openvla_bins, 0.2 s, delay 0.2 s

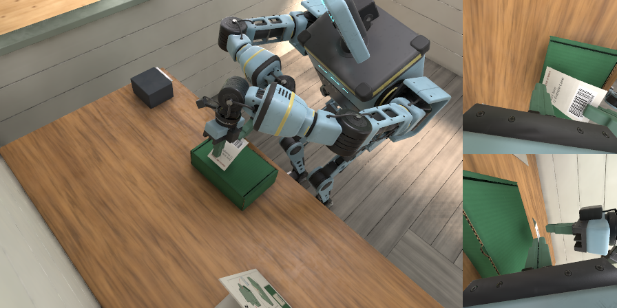R 27 -54 1014, -68 72 -15, -18 -36 -91, 0. L -42 -5 974, -24 71 67, 67 -38 64, 0. Base. Camera 939, 7 -59 -81

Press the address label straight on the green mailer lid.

131 134 144 128 128 128 0 132 131 141 131 131 126 0 128 128 128
